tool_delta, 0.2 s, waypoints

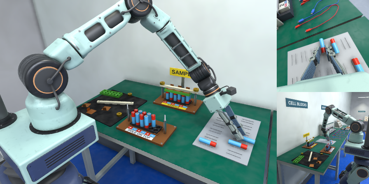R 363 488 595, 49 77 -42, -66 0 -75, 21. Base. Camera 1300, -3 44 90, 100 6 0

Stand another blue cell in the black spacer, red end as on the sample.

R500500500500500500479 B500500500
